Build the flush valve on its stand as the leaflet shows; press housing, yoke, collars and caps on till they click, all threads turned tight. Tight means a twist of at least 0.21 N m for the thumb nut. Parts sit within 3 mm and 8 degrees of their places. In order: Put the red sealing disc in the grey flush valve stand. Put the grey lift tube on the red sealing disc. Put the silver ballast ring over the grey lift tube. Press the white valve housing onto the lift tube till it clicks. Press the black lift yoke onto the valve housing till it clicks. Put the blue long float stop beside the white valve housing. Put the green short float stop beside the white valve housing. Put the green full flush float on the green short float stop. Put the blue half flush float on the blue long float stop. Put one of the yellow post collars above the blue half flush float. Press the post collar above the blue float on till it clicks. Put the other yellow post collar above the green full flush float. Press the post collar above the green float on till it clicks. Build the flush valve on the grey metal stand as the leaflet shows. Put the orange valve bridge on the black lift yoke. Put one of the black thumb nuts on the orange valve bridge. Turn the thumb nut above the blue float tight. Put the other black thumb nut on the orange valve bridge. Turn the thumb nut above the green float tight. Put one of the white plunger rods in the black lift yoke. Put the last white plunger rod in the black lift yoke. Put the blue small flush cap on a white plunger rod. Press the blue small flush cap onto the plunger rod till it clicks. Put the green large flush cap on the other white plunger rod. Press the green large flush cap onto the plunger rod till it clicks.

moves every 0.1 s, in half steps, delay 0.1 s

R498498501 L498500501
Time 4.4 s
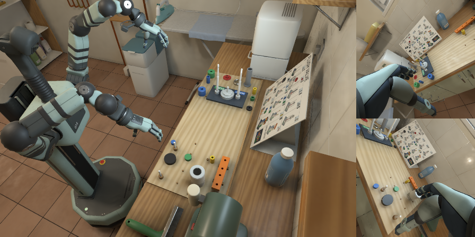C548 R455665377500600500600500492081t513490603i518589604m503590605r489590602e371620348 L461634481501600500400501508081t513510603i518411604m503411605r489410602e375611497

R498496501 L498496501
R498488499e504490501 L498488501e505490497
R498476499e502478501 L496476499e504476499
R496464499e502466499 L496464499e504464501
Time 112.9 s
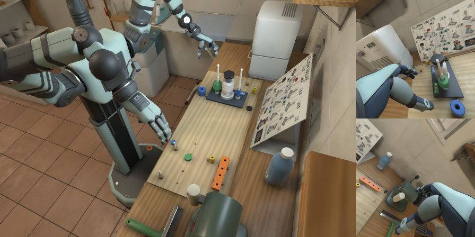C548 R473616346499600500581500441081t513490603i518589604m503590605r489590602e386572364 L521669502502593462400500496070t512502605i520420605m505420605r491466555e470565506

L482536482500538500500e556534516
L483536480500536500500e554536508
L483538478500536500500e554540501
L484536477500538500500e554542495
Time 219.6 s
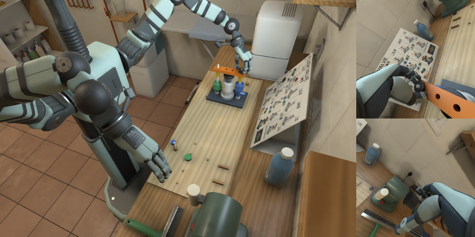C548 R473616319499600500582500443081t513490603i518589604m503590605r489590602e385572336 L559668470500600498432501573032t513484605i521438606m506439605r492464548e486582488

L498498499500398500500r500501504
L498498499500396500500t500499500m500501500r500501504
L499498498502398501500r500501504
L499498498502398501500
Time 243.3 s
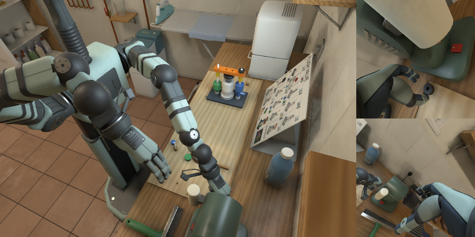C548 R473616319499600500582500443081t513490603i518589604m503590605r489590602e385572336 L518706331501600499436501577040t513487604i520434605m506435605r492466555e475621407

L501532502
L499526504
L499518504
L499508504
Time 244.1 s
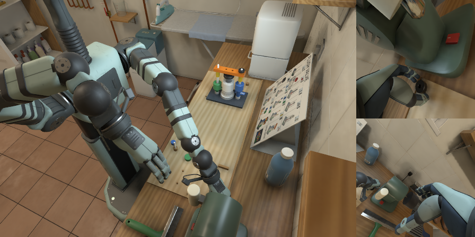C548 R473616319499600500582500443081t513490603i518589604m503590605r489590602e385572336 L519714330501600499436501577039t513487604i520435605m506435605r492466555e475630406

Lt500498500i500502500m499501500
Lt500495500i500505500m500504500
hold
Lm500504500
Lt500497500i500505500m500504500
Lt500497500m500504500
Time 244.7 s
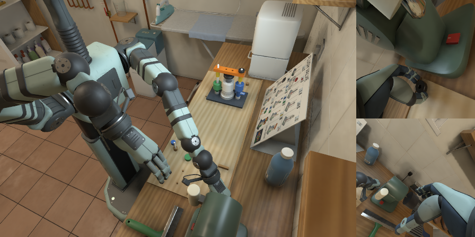C548 R473616319499600500582501443081t513490603i518589604m503590605r489590602e385572336 L519714330501600499436502577032t513483604i520437605m506439605r492466555e475630406

Lt500497500i500504500m500504500
Lt500497500i500505500m500504500
Lt500501500m500499500
Li499505500m500499500
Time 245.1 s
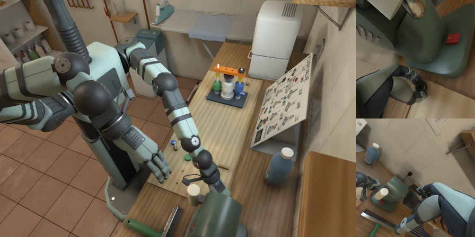C548 R473616319499600500582500443081t513490603i518589604m503590605r489590602e385572336 L519714330501600499436502577026t513480604i521441605m505443605r492466555e475630406

Li499505500
Li499506500
Li500504500
Lt500491499i500503499m500503500
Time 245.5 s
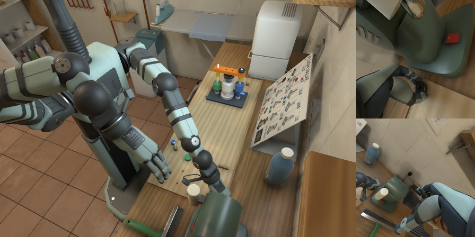C548 R473616319499600500582500443081t513490603i518589604m503590605r489590602e385572336 L519714330501600499436502577027t513482604i520445606m506442605r492466555e475630406

Lt501483496i499506498m499507498r500500498
Lt502477494i498509497m499510497
Lt503480494i498511496r500500497
Lt503480494i498513496m500509497
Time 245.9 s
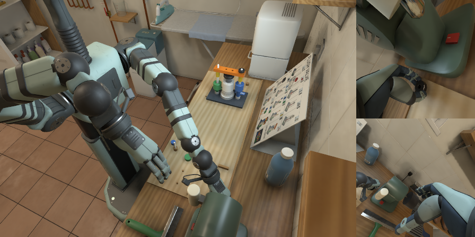C548 R473616319499600500582500443081t513490603i518589604m503590605r489590602e385572336 L519714330501600499436501577022t512479604i520444606m505444604r492466554e475630406

Lr500500498
L498496506r500500498
L498478506r500500498
L500454506t503483495i499511497m500506498r500500498
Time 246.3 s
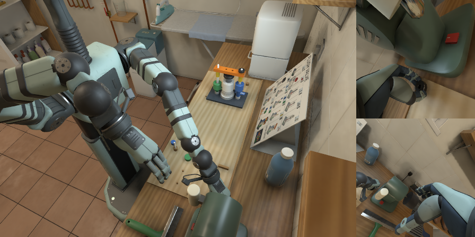C548 R473616319499600500582501443081t513490603i518589604m503590605r489590602e385572336 L519714331501600499436501577022t512479604i520445605m505445604r492466551e475629406

L504432516500492500500t502486496i499509497m500505498r500500498e509446511
L504424530500480500500r500499498e509432517
L504426556500472500500e513420527
L507438577500466500500m500505499r500499498e511418534
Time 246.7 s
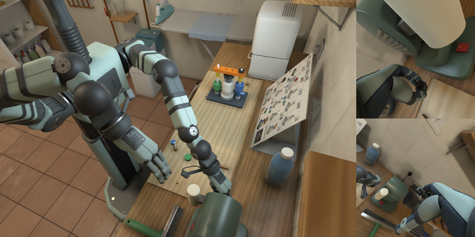C548 R473616319499600500582501443081t513490603i518589604m503590605r489590602e385572336 L519700334501600499429501571022t512479604i520445605m505445604r492466549e477617408

L511448591500464500500t503484496
L511456597500464500500t503482495i498511497m500506498r500499499
L510462599500464500500t503480494i498512496m500508497
L510466601500464500500t503479494
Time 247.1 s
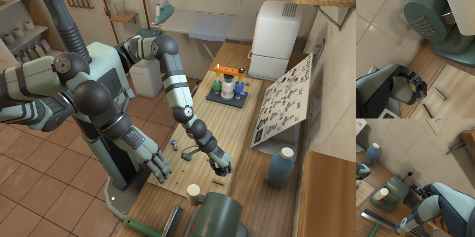C548 R473616319499600500582501443081t513490603i518589604m503590605r489590602e385572336 L521689353501600499414502550022t512479604i520444605m505445605r492465547e479600417

L510468601502462501500e497450537
L510468599502464501500
L510468601500464500500
L510470601500464500500
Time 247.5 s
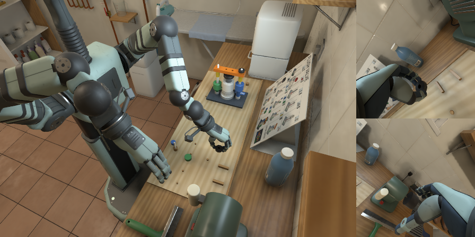C548 R473616319499600500582501443081t513490603i518589604m503590605r489590602e385572336 L523683374501600499403501526022t512479604i520445605m505445605r492464547e479588426

L511472603502462501500
L512474601502462501500
L510474601500464500500t503483495i499511497m500506498
L509472603500464500500t502485496i499510497m500505498
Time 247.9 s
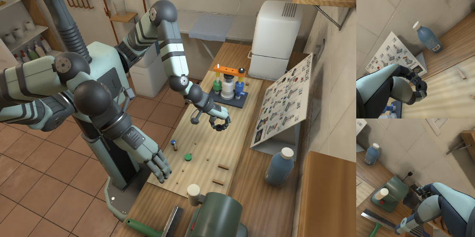C548 R473616319499600500582501443081t513490603i518589604m503590605r489590602e385572336 L525677398501600499400501495022t513479604i520445605m505445605r492464547e479579439

L509472603499464502500t502486496
L510474599499464502500t502485496
L511476603502462501500t502486496
L510476599502464501500t502484496
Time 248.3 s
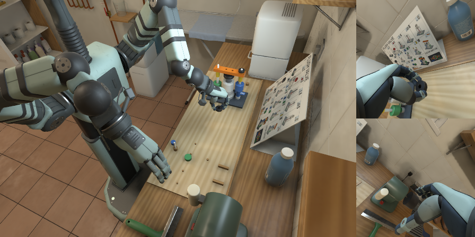C548 R473616319499600500582500443081t513490603i518589604m503590605r489590602e385572336 L527672417500600498404500472022t513479604i520445605m506445605r492464547e479575448

L510474601500464500500t502485496
L510474601500464500500
L510476601502464501500
L510476601502464501500
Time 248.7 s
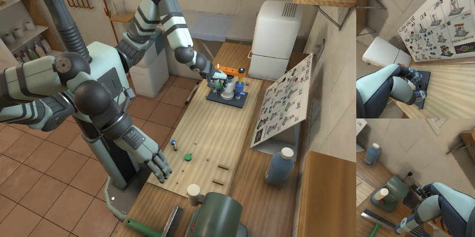C548 R473616319499600500582501443081t513490603i518589604m503590605r489590602e385572336 L529666441500600499417499445022t513479604i520445605m506445605r492464547e478571463

L510476601501464498500e499498554
L509478603500462500500
L509480603500462500500
L509480603502464501500
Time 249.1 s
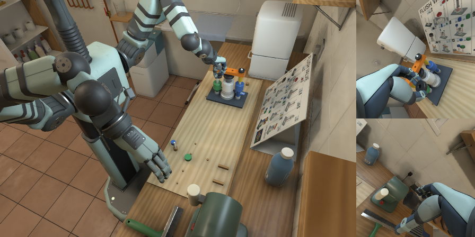C548 R473616319499600500582501443081t513490603i518589604m503590605r489590602e385572336 L531662462500600499435499424022t513479604i520445605m506445605r492464547e476570475

L509482597502466501500
L508488588500470500500
L505502566501480498500
L503514547
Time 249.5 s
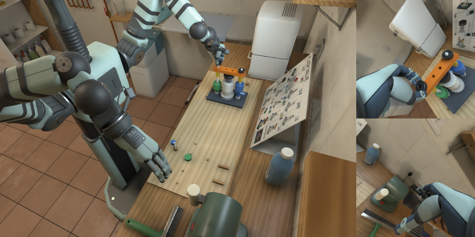C548 R473616319499600500582500443081t513490603i518589604m503590605r489590602e385572336 L533660479500600499451499413022t513479604i520445605m506445605r492464547e475571481

L501510523
L498502508
hold
hold
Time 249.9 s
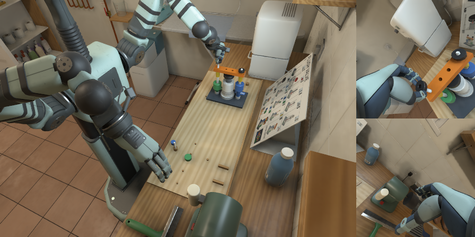C548 R473616319499600500582501443081t513490603i518589604m503590605r489590602e385572336 L534662484500600499452500412022t513479604i520445605m506445605r492464547e476572484

hold
hold
L497500497
Lt503485496
L496498499
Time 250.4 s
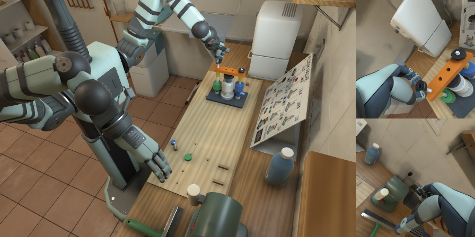C548 R473616319499600500582500443081t513490603i518589604m503590605r489590602e385572336 L534662483500600500452500412022t513479604i520445605m506445605r492464547e476572484

hold
hold
L496500501
L494502500
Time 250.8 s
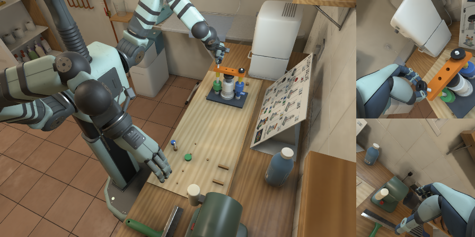C548 R473616319499600500582500443081t513490603i518589604m503590605r489590602e385572336 L533662483500600500452500412022t513479604i520445605m506445605r492464547e476572484

L494504500500498500500
L496506499
L498508499
L498510501
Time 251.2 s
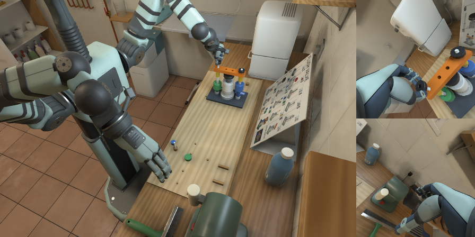C548 R473616319499600500582500443081t513490603i518589604m503590605r489590602e385572336 L533663483500600500453500412022t513479604i520445605m506445605r492464547e477572484

hold
Lt503484495
L498502501t503482495i498511497m499506498
Lt503480494i498512497m499507498
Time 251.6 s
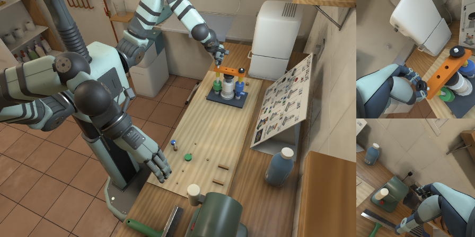C548 R473616319499600500582500443081t513490603i518589604m503590605r489590602e385572336 L533664483500600500453500412022t514479604i520445605m505445605r492464547e477573484

L498504501t502479493i498513496
L498512501
L498520501
L498514501t501486496i498510497m501503499
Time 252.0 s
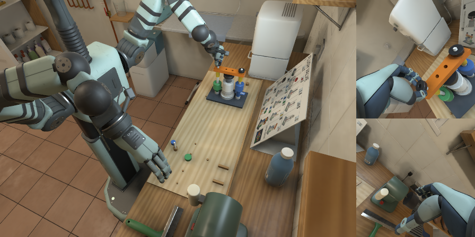C548 R473616319499600500582501443081t513490603i518589604m503590605r489590602e385572336 L533666483500600500453500412021t514479604i521444606m505445605r492464547e478573484

hold
Lt502484496i498510497
Lt502485496i498509497
L498500501500502500500t502483495i498510497
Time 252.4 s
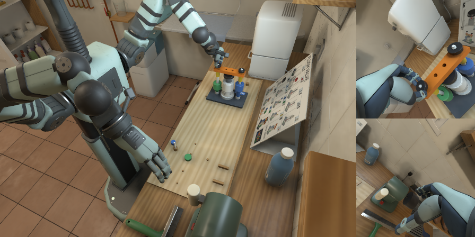C548 R473616319499600500582500443081t513490603i518589604m503590605r489590602e385572336 L533667483500600500453500412021t513479604i520445605m505446604r492464547e479574483

L498500501500510500500t502482495m500503499
L498500499500518500500i498511497
L498500499498522499500t502482495
L499500498498524501500e494504527
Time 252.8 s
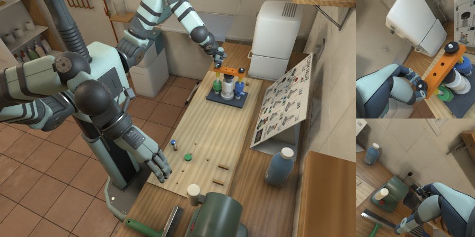C548 R473616319499600500582500443081t513490603i518589604m503590605r489590602e385572336 L533667483500600500446500416021t513479604i520445606m505446604r492464547e478573485

L498502499499532502500
L498502499500542500500t502481494i498513496m500505498
L499502498500548500500t502479493i498514495m500506498e460472494
L498502499498548501500t502476491i498516494m500508497e450450444
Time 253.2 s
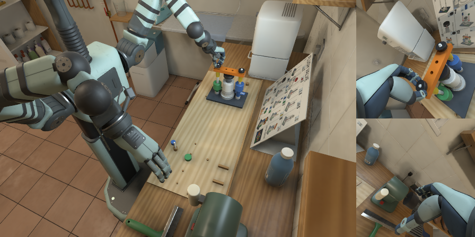C548 R473616320499600500582500443081t513490603i518589604m503590605r489590602e386572336 L533668483500600499423500436021t513479604i520445605m505446604r492464547e472572491

L497502497499558502500i498515495e451450427
L497502497500570500500t502475491e463468447
L496502499498580499500e477482472
L496502499498590501500e496498501
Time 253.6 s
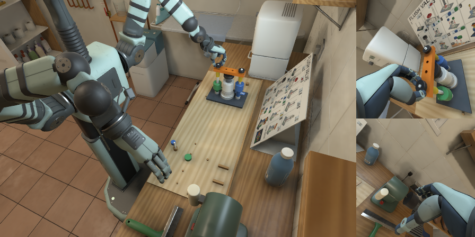C548 R473616319499600500582501443081t513490603i518589604m503590605r489590602e386572336 L533667482500600499404500472021t512478604i520444605m505445605r492464547e465564481

L496502499499600502500e517510511
L496502499500604500500e542522506
L496500499498604499500t505476492e564536496
L496500499500606500500e579550492
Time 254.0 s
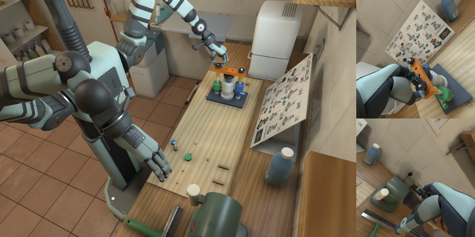C548 R473616320499600500582500443081t513490603i518589604m503590605r489590602e386572336 L533667483501600499409501541021t511478604i520444605m505445605r492464547e467566481

L494500498500606500500e574554511
L494502498499604502500
L494502500499606502500
L492502500500606500500
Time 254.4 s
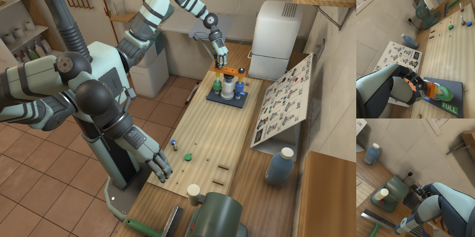C548 R473616319499600500582501443081t513490603i518589604m503590605r489590602e386572336 L533667482500600498462502593021t512478604i520445605m505446604r492464547e481576484

L492502500502606501500
L494502500502604501500e535564546
L494502500502604501500
L493502502500604500500e526562531
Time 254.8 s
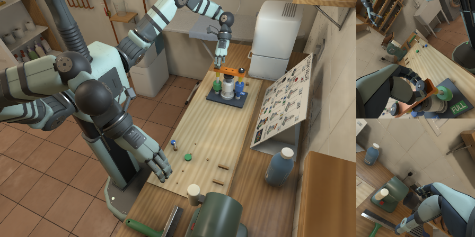C548 R473616319499600500582501443081t513490603i518589604m503590605r489590602e385572336 L533667482500600498546501589021t512478604i520445605m505446604r492464547e490591496

L493502502502602501500t505475491
L495502503502602501500
L495502503502604501500e530520455
L494502505502604501500e524490419
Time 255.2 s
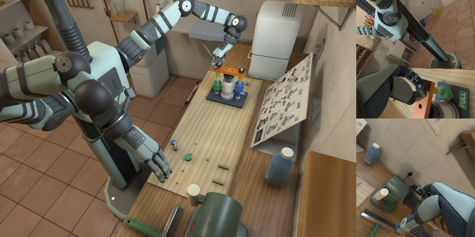C548 R473616319499600500582500443081t513490603i518589604m503590605r489590602e385572336 L533667482501600498591500542021t512478604i520445605m505445604r492464547e494599497

L497502503502600501500e519476393
L497502503502586501500e514482389
L497502503502568501500e511496393
L496502505502560501500e506504374
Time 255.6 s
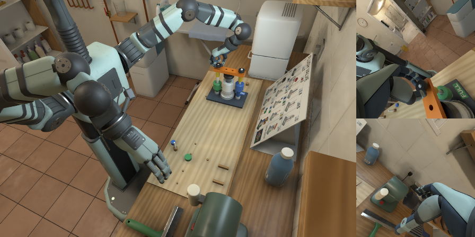C548 R473616319499600500582501443081t513490603i518589604m503590605r489590602e385572336 L532667482500600498597500477021t513478604i520445605m505446604r492464547e498595478

L499502504500542500500
L499500504501520498500
L499502504501504498500
hold
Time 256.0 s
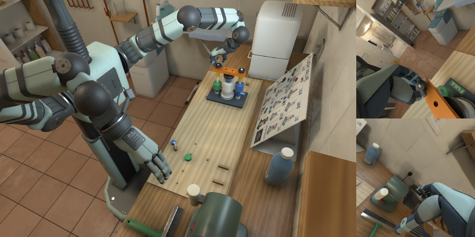C548 R473616319499600500582501443081t513490603i518589604m503590605r489590602e385572336 L532667482500600498588500453021t513478604i520445605m505446604r492464547e499596458

hold
Lt504477492i498514495m500507497
L499502504501490498500t502490497i499506498m500503499e496490513
L499502504501468498500t500501500i500499500m500500501
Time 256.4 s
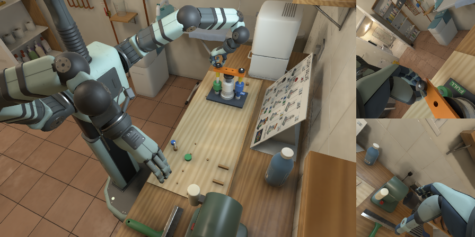C548 R473616319499600500582500443081t513490603i518589604m503590605r489590602e385572336 L532667482499600499589500454021t513478604i520445605m505445604r492464547e499596459

L499502504500442500500m500499500
L499502504500414500500t501501500i500499500
L499500504500398500500i500499500m500499499
L498498501500388500500t501501500i500498500m500499500
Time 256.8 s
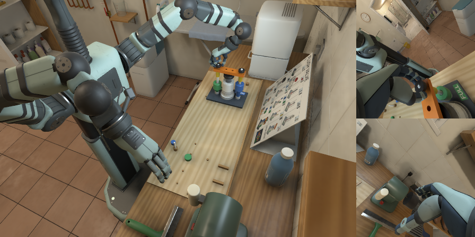C548 R473616319499600500582500443081t513490603i518589604m503590605r489590602e385572336 L533668483500600499600500500026t512481604i520443605m506443605r492464547e497592476

L496498499500390500500t501504500i500494500m500495500r500501501
L497498495501390498500t500504500m500495500r500501504
L497498497500390500500m499496500r500502505
L496498499500390500500t500501500i500499500m500499500r500501506
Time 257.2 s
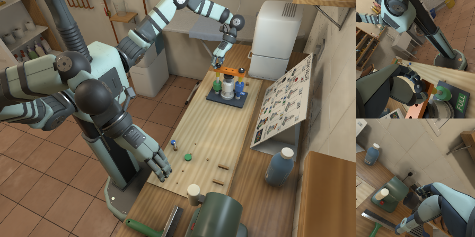C548 R473616319499600500582501443081t513490603i518589604m503590605r489590602e385572336 L533668483500600499568500573033t513484604i520438605m506438605r492465549e490590496

L496498501500390500500r500501505e444462536
L496498501500390500500m500501500e451452502
L496496501501392498500e464446466
L496496499501390498500e476442434
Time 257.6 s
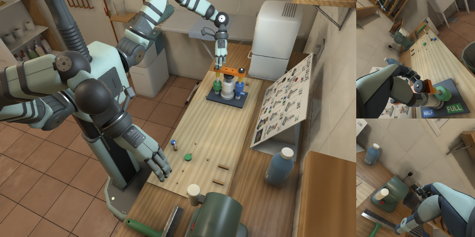C548 R473616320499600500582500443081t513490603i518589604m503590605r489590602e385572336 L533668483500600499494501600034t513484604i520437605m505437605r492467555e478582503

L499496498500390500500e490448407
L499498498500388500500e503458378
L501498498501390498500e504472366
L501498498501390498500
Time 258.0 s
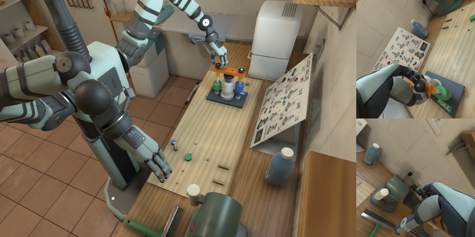C548 R473616319499600500582501443081t513490603i518589604m503590605r489590602e386572336 L533668483499600499423500564034t513484604i520437605m505438605r492467555e475571484

L498498499499390498500e482488378
L496496501499392498500
L498498501500394500500
L498498499500394500500e478530368
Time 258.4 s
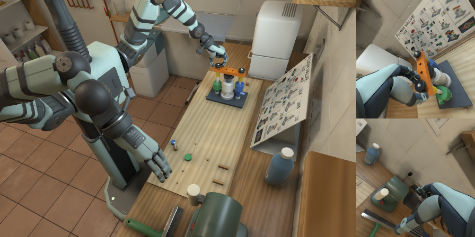C548 R473616319499600500582500443081t513490603i518589604m503590605r489590602e386572336 L533667483500600499401500490034t513484604i520437605m505438605r492467555e472568457

L501498498500396500500
L500498500500392500500
L499500502500390500500
L499500504501388498500
